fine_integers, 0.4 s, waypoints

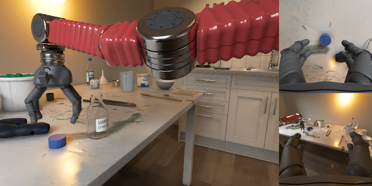R 493 -101 334, 40 91 -7, 92 -40 3, 126, tips 18 -74 147, 18 74 147, -18 74 147, -18 -74 147. L 401 799 87, 2 2 -100, 14 99 3, 86, tips 18 51 146, 18 -51 146, -18 -51 146, -18 51 147. Camera -159 709 260, 95 -26 -19, -27 -96 1
49349,-10097,33360,-15566,-10576,-14817,12610,1842,-7382,14668,1842,7363,14674,-1842,7362,14674,-1842,-7363,14674,40147,79855,8734,2265,31170,404,8566,1809,5072,14614,1842,-5095,14629,-1842,-5078,14635,-1842,5078,14664

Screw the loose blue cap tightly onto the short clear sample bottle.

49371,-10086,33321,-15566,-10572,-14820,12610,1842,-7381,14668,1842,7362,14674,-1842,7362,14674,-1842,-7362,14674,40212,79854,5572,2423,31165,400,6136,1811,3793,14617,1842,-3756,14626,-1842,-3789,14633,-1842,3908,14661
